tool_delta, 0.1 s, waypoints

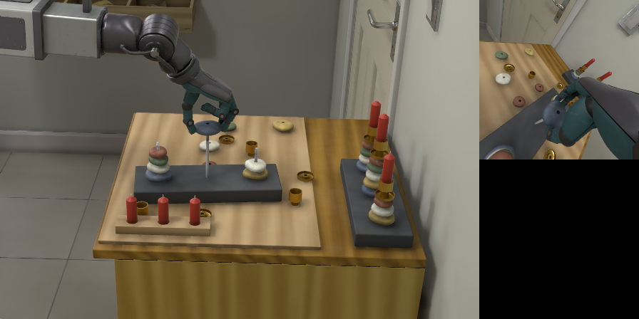R -44 706 1437, -4 100 0, 93 3 38, 49, tips 15 14 122, 24 79 123, 6 77 123, -8 29 64, -17 31 56. Base. Camera 1667, 1 48 88, 100 -3 0

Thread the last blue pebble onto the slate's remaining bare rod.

R500500501500501500485t501515498i499492499m500491498r500500498l501499501 B500500500
